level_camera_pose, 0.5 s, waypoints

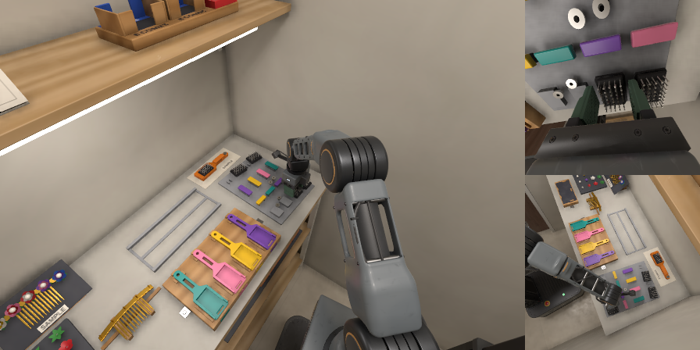R 117 720 610, 0 100 1, 62 -1 79, 48. Base. Camera 759, 0 73 68, 100 -1 0
R529680402500600501562499579048 B500500500

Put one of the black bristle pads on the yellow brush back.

R529680402500600501562499579010
